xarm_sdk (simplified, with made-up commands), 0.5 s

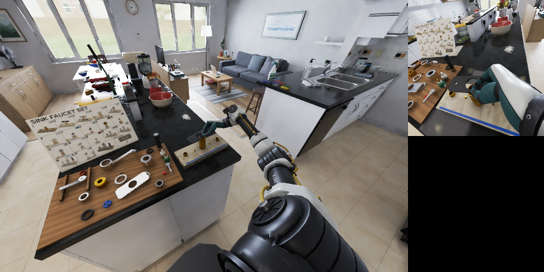R 518 -482 132, 10 74 -67, 99 -13 1, 0, tips 16 43 123, 17 52 124, 7 45 63, -10 43 57, -22 42 51. Base. Head -42 38. Camera 58 -64 624, 58 -52 -63, -67 -74 0
arm.set_servo_cartesian([517.6, -481.7, 131.7, 179.5, -48.0, 82.7])
arm.set_gripper_position(0)
arm.move_thumb(16.1, 43.1, 122.6)
arm.move_index(16.6, 52.4, 124.3)
arm.move_middle(6.7, 44.9, 63.2)
arm.move_ring(-9.9, 43.2, 56.6)
arm.move_little(-22.0, 41.8, 51.2)
base.move(0.0, 0.0, 0.0)
head.move(-42.0, 38.4)

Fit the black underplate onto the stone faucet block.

arm.set_servo_cartesian([518.4, -482.1, 133.2, 179.5, -48.0, 82.8])
arm.move_thumb(15.1, 43.0, 124.7)
arm.move_index(16.5, 51.4, 125.4)
arm.move_middle(5.7, 43.9, 74.2)
arm.move_ring(-9.8, 40.0, 66.1)
arm.move_little(-21.0, 38.9, 60.0)
base.move(0.0, -0.1, 0.0)
